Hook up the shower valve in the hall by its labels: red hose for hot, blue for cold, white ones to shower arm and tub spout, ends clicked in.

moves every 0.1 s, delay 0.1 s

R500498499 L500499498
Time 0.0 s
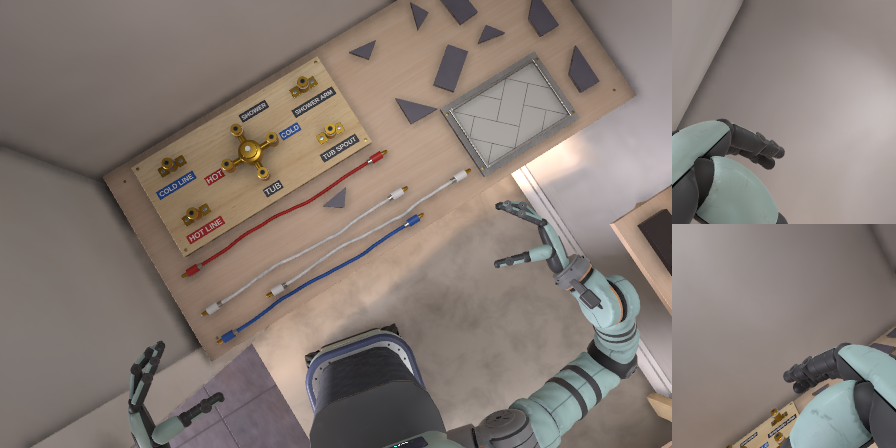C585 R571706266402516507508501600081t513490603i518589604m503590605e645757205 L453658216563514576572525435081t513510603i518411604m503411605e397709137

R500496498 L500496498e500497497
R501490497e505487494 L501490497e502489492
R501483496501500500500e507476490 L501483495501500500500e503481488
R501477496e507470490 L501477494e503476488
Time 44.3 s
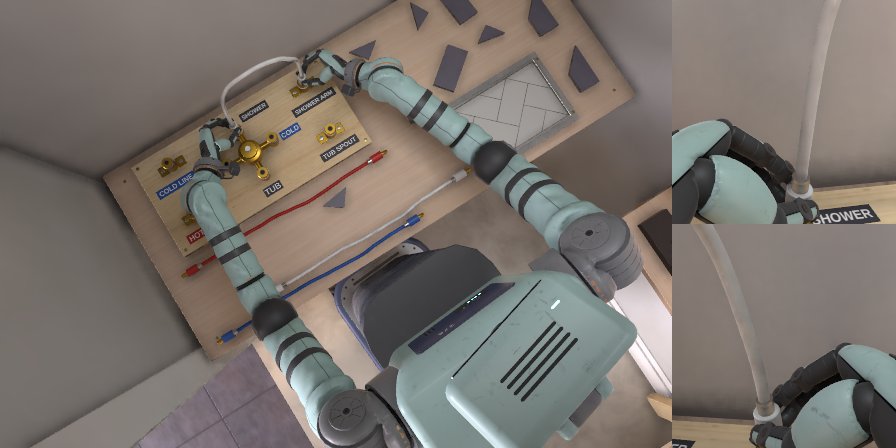C585 R481767359424559474462491592011t517527604i519551607m504550605e582746306 L441767329552563557567511427010t518473603i518449606m502451605e469746224

R498503500495500497500 L499503501495500498500
R498500500496500497500 L499500501495500497500
R498498500496500497500 L500498501497500497500
R498497499 L500497500498500498500
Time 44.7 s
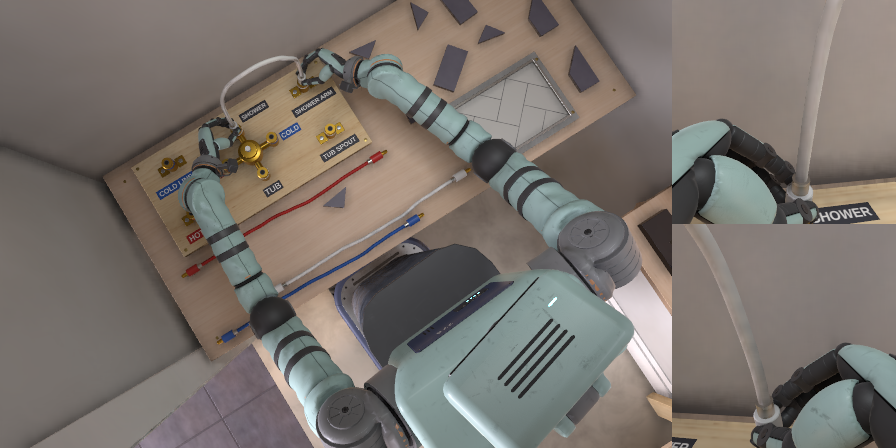C585 R481767359426560471462497592011t516527604i519551607m504550605e582745307 L441766329554564555567506426010t517473604i518450606m502451605e469745225

R499497499 L500496500
R499497499499500500500
Rt504536480i497471484
hold
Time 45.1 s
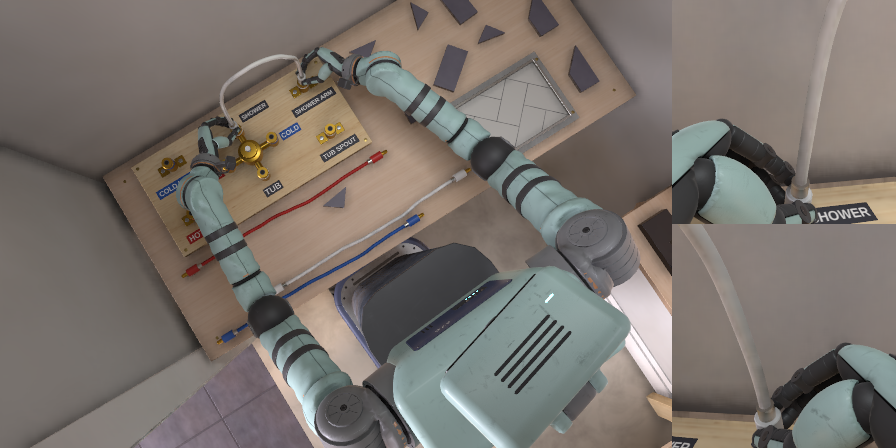C585 R481766360427561470462500592011t514526604i518550607m504550605e582745307 L440766329555565553567504426011t516474604i518450606m502451605e468745225

hold
R500497499t502520492i498485494m500493497 L500496499t501480492i499515494m501506497
R501496499t499500500i499500500m500499500 L499495498t501500500i500501500m500501500
R502495500t500499500i500501500m500501500 L498494497t500501500i500499500m500499500
R504493500t500499500i500502500m500502500 L498493496t500501500i500498500m500498500
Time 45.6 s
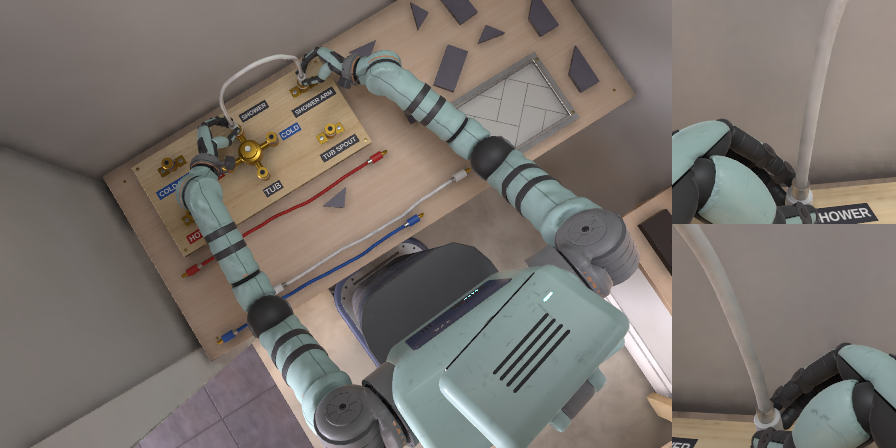C585 R481766360427561469462500592014t514524604i518551607m503550605e582745307 L440765329555565553567504426013t516476604i518449606m502451605e468745224

R505493500t501500500i500502500m500503500 L498493495t500500499i500498499m500496500
R506494500t501499499i500503499m500504500 L497494495t500501499i500497499m500496500
R509492500502500497500t500493500i500510499m500509500 L496492493498500502500t499507500i500491500m500491501
R512490500504499494500t499489500i500514499m500514500 L495489489496500505500t498512501i500487500m501487501
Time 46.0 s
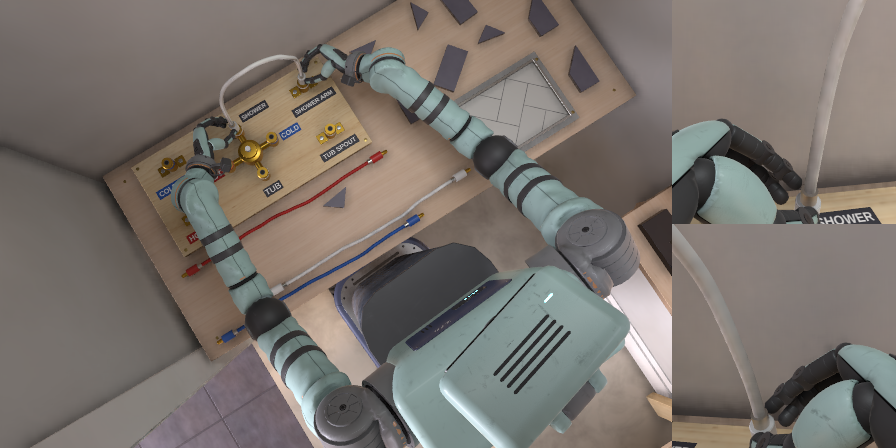C585 R483763360427561470462500592018t514523604i518553606m504553605e583745308 L439763327554565553567504426018t516477604i518446605m502448605e467744224

R514489497505498491500t499486500i500515499m500516500 L495488485493501509500t498514501i500485500m501484501
R516488494507499488500t499491500m500511500 L496488482491501511500t498509501m501488500
R518489492508499486500 L496490479490500513500t499505500
R518492491509498485500 L497492477490500514500
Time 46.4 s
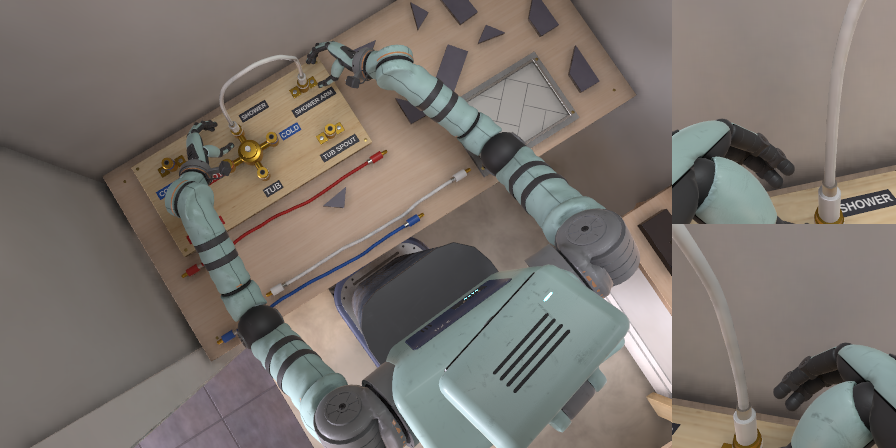C585 R490759359438574475460497592046t513510604i518569605m503569605e587745309 L436759321544578545567505426046t513490605i518431606m503432606e464744219

R518494490509498484500 L498494476490501513500
R519496488508499484500 L499496475490501513500
R520497486508499485500 L499498473489501513500
R520498485509498485500 L500498472489501513500
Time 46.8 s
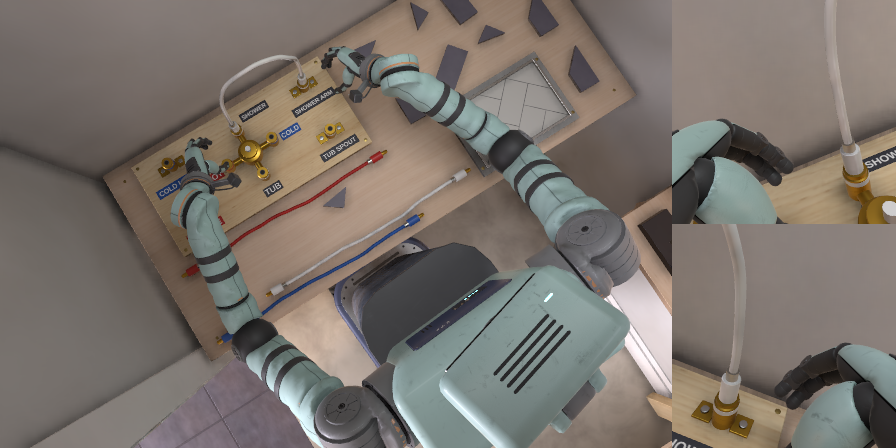C585 R499758355458589486458495590048t513509604i518570605m503570605e591745311 L434758309527591531565507424048t513491605i518430606m503430605e461745213

R521499485509498484500 L500499471490500514500
R521501484508499484500 L500501471490500514500
R521502483508499484500 L500503470489501513500
R521503482509498484500 L500503470489501513500
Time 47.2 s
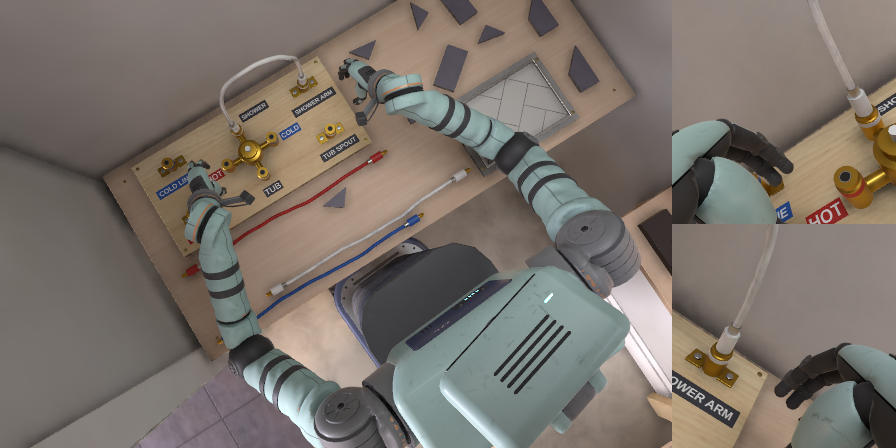C585 R509759349480598498454492589048t513509604i518570605m503570605e594746310 L433758296507598516563508423048t513491605i518430606m503430605e459747205

R521504482509498484500 L501504470490500513500
R521506483508499485500 L501505470490500513500
R520507483508499485500 L501506471489501513500
R519507483508498484500 L501507472489500514500
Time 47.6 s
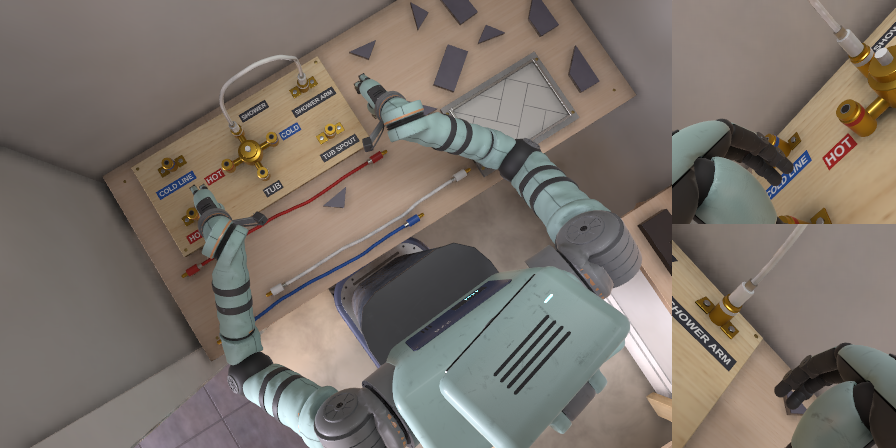C585 R519761342503599512451491587048t513509604i518570605m503570605e597749307 L433761282487599500561509421048t513491605i518430606m503430605e459748197

R517508484508499484500e501505494 L502508474489500514500
R517509485508499484500 L501508476489500513500
R516509487509499484500 L501509478489500513500
R514510488509499485500 L502510480490500513500
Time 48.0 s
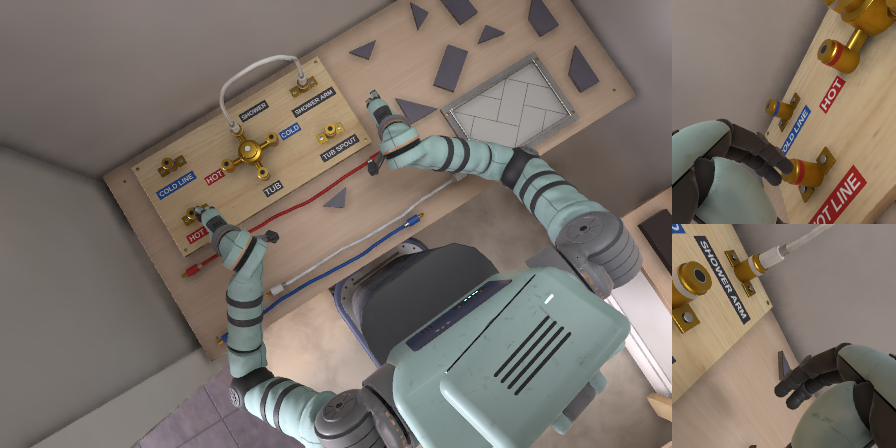C585 R527765336526593525447492584048t513509604i518570605m503570605e598752304 L432765270466593484559508420048t513491605i518430606m503430605e460750189

R512510489508499485500 L502511482490501513500
R510510491507499486500 L501510485490501512500
R507507494506499490500 L501507490493500509500
R505504496504499493500 L501504494496500506500
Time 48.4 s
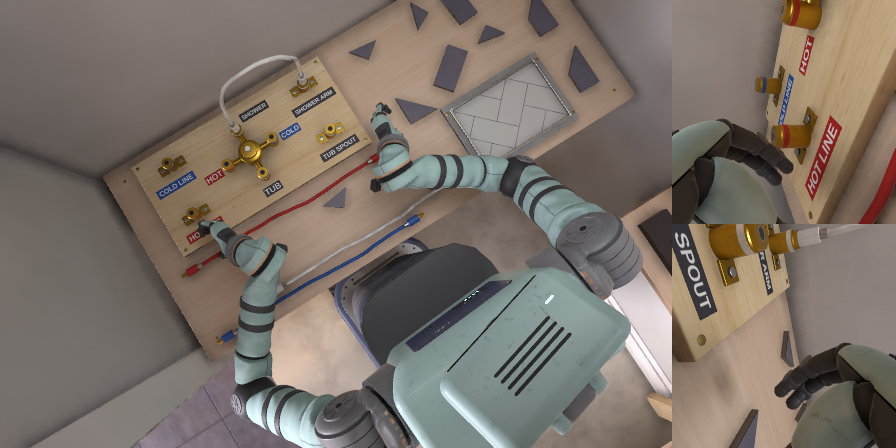C585 R532769332544582537444493582048t513509604i518570605m503570605e598755300 L432769263450582472557507418048t513491605i518430606m503430605e461751184

R503502498 L501502497498500503500
hold
hold
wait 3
R501499500
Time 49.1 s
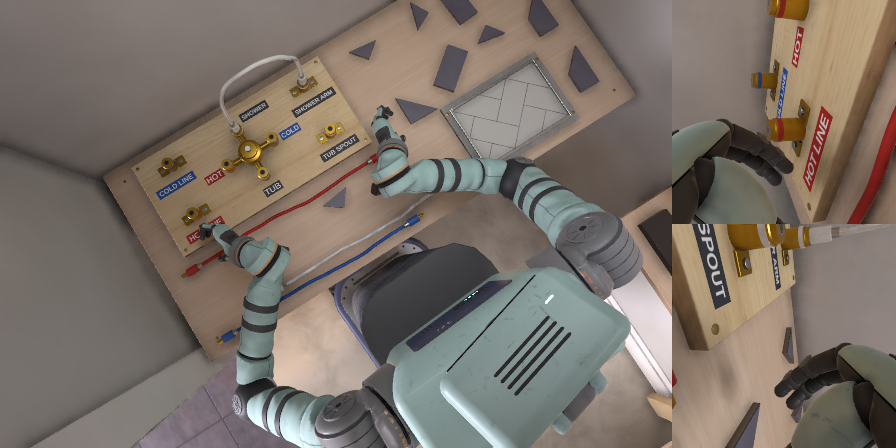C585 R533771332547579539443493582048t513509604i518570605m503570605e598755299 L432771262447579470557507418048t513491605i518430606m503430605e461751184

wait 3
B494503499
B483509498
B471516497
B461521496
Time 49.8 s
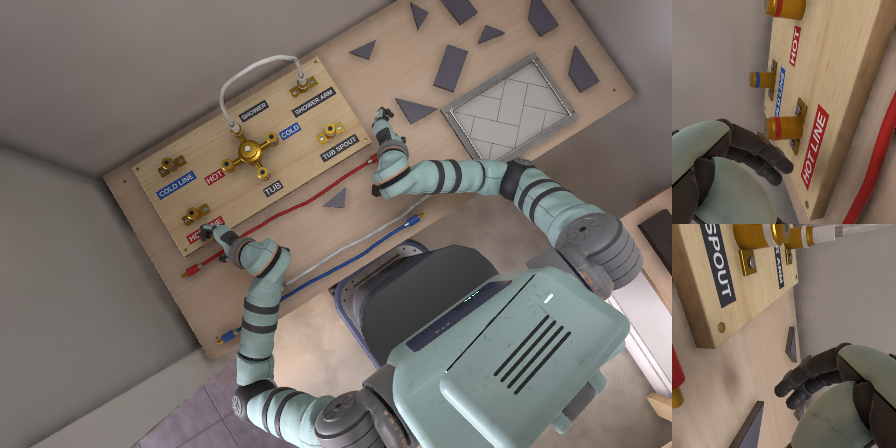C585 R534771330547579539443494582048t513509604i518570605m503570605e599755295 L433771260447579469557506418048t513491605i518430606m503430605e462751180

B453525495
B449527495
B448528495
B449528495
